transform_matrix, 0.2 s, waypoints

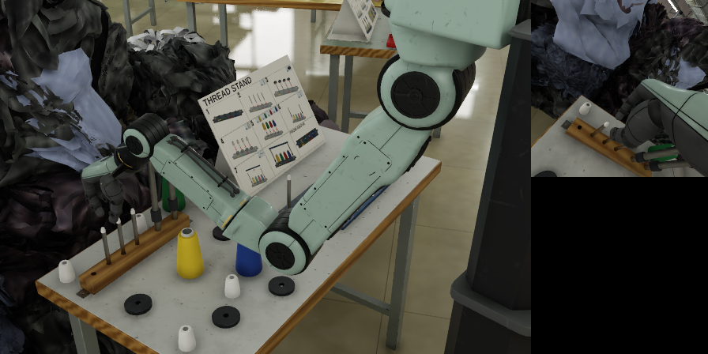R 709 185 930, 7 1 -100, 99 14 7, 9, tips 19 36 148, 21 76 150, 8 52 89, -13 48 80. Camera -336 761 1695, 60 -62 -51, -72 -69 -1
matrix: -0.136 0.988 0.067 0.709 0.991 0.136 0.008 0.185 -0.001 0.067 -0.998 0.930; gripper: 0.009; thumb: 0.019 0.036 0.148; index: 0.021 0.076 0.150; middle: 0.008 0.052 0.089; ring: -0.013 0.048 0.080

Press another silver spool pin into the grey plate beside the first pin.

matrix: -0.136 0.988 0.074 0.716 0.991 0.135 0.014 0.195 0.004 0.075 -0.997 0.926; thumb: 0.018 0.036 0.148; index: 0.020 0.075 0.150
